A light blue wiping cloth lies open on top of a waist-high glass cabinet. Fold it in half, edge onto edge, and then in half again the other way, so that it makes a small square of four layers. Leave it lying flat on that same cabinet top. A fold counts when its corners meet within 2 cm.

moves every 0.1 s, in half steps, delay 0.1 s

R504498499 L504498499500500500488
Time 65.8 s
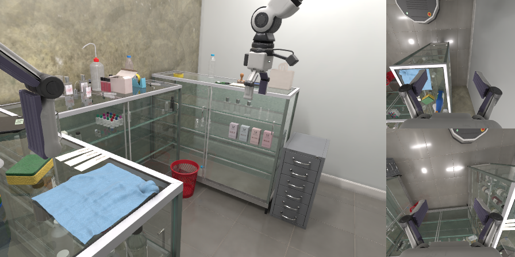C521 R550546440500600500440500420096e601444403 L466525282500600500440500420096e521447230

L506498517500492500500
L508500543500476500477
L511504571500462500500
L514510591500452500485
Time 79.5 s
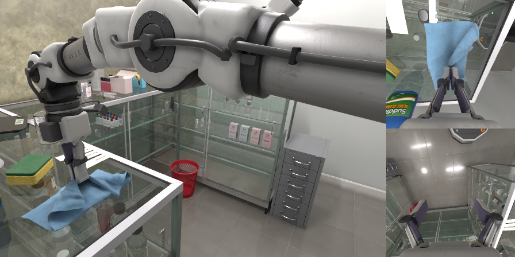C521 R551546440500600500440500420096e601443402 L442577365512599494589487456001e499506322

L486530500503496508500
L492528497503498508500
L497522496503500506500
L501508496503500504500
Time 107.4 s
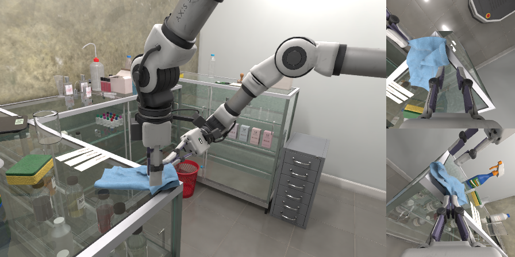C521 R488585399437524426446418519002e567513413 L482575367498600506531507405027e527463329

L499536504
L498540502
L500534500
L502526498
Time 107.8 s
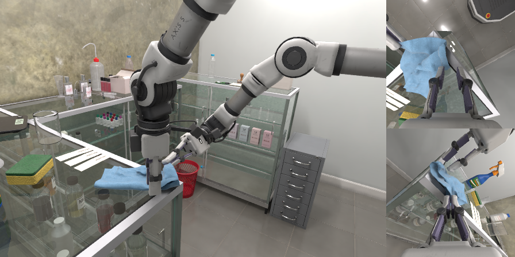C521 R487585399437524426446418519002e567513413 L482583368499600505531505405027e524468331

L504518497
L504518497
L502514502500500500491
L499506504
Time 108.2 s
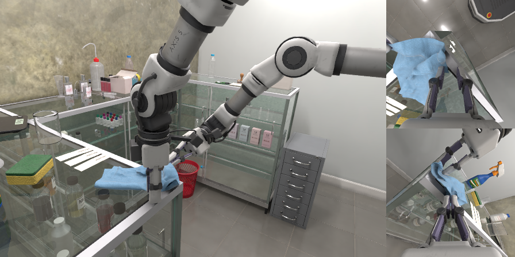C521 R488585399437524426446418518002e567513413 L482587368498600505531505405028e523472332

L499506508500500500482
L499506508
L499506506498500500491
L499506506
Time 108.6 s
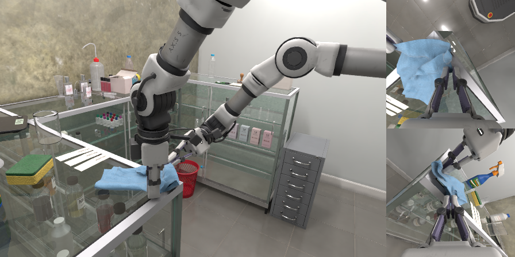C521 R488585399437524426446418519002e567513413 L481587370498600505531506405006e522473333

L501504504
hold
hold
hold
L499504492
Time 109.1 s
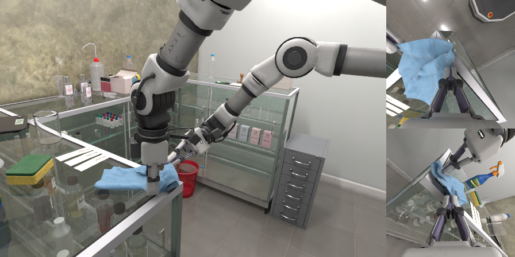C521 R488585399437524426446418518002e567513413 L481587371498600505531505405000e522474333

L496504486496500499500
L495504480494500499500
L493502477494500499500
L495502478496500499500
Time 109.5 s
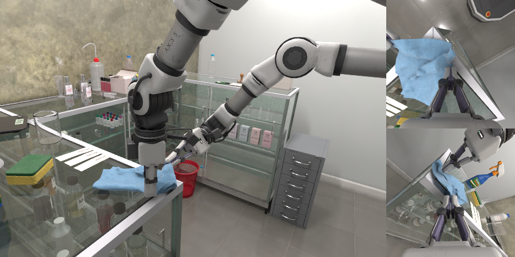C521 R488585399437524426446418519002e567513413 L479587369499600502531503405000e521474333

L498500482496500499500
L500484488496502499500
L501466492498508500517
L503450492500516500500
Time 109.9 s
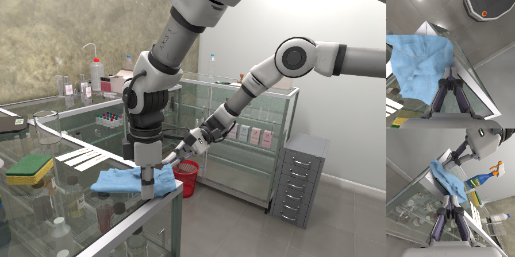C521 R487585399437524426446418519002e567513413 L478585366500600500529500404000e520473331

L505448491500520500533
L505460493500520500500
L503476496498516500500
hold
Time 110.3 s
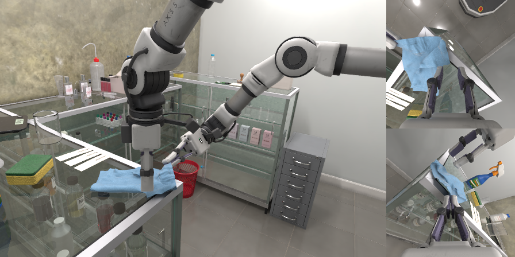C521 R488585399437524426446418518002e567513413 L479576365500600500516500401033e523466329

L502496500500502500500
hold
hold
L498512502500494500500
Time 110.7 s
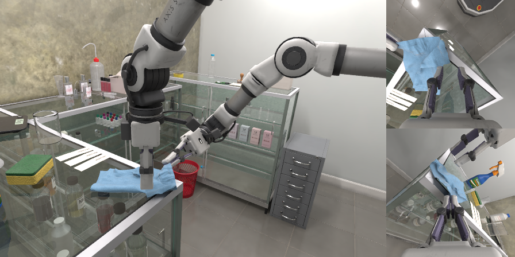C521 R488585399437524426446418519002e567513413 L479575365500600500514500401033e524465328

L495528507500486500500
L493538507500486500500
L497540504500492500500
L500532500
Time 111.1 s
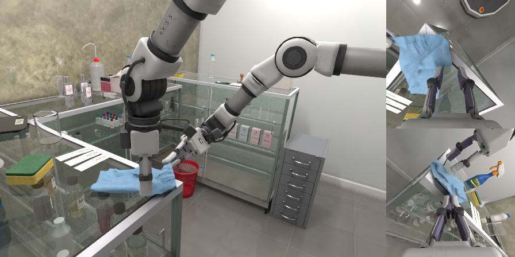C521 R487585399437524426446418519002e567513413 L477583366500600500522500402033e520471330

L504524497
L504518497
L502516500500500502489
L501508504
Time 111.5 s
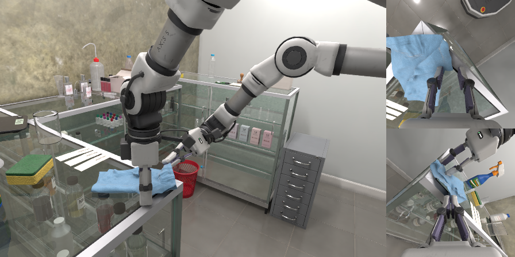C521 R488585399437524426446418518002e567513413 L477587366500600500522500402032e519474331

L501508506500500500479
L499508506
L499508506498500498494
L501508508498500498494
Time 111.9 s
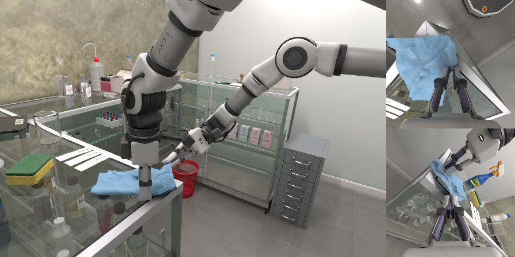C521 R488585399437524426446418519002e567513413 L477587368499600500522501403007e519475332

L501508508
L501508504500500500500
hold
hold
R502490498497502492500 L502492498500498500500
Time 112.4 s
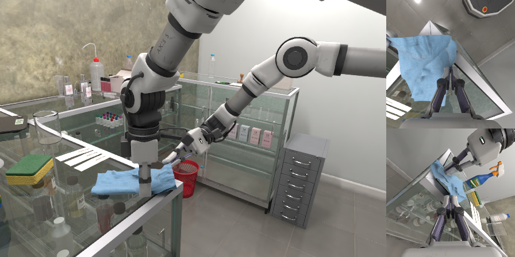C521 R488585399437524426446418518002e567513413 L477587369500600500522500403002e519476332

R501480496494504487500 L499476496500494500500
R503468494493506479500 L497456492500486500500
R505462489493506475500 L496444486500480498500
R504460487493506475500 L491446481501476496500
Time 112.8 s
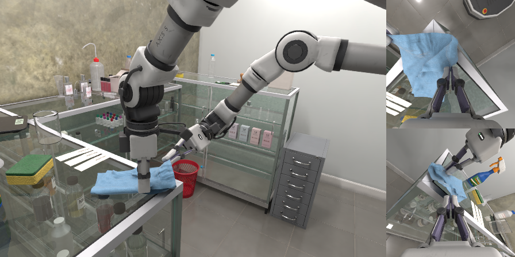C521 R487582399437527427440424523002e567507412 L476582369500600500527500404002e520473331

R502466486493506479500 L487456479503474494500
R498476488496504484500 L487472481501478494500
R499484492496502488500 L490482487501484496500
R500490498497502494500 L497492492
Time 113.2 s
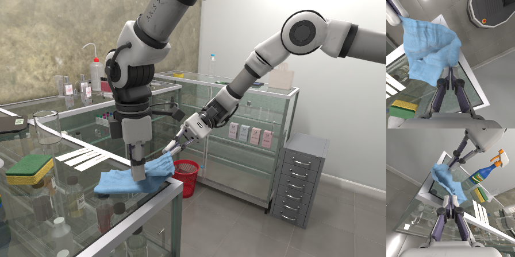C521 R488575397439533428430435529002e567498408 L473573365504600502543500410002e518467326

R504496499
hold
hold
hold
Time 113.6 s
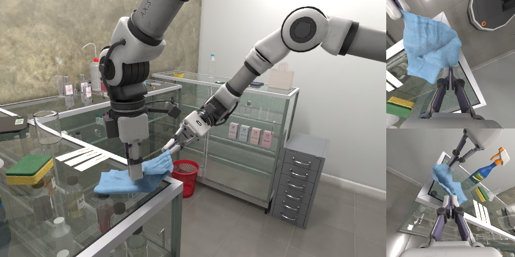C521 R487574396439534428429437531002e567497408 L473572364505600502546500411002e518467324

R499490496497502492500 L492490489500494498500
R499478494492506483500 L485478478502486498500
R497464490489510475500 L476464469504482497500
R496454488486512472500 L470454468503480496500
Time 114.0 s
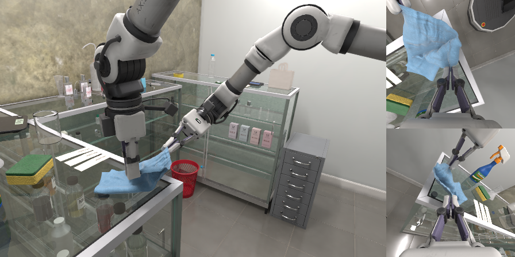C521 R487572396440535428426442534002e567495407 L471570363505600503550500414002e517466322

R496448488486514470500 L466446472503478496500
R495444491486514468500 L465444478501478496500
R487438494486516468500 L464438487501480496500
R478430499486516470500 L463432493503480496500
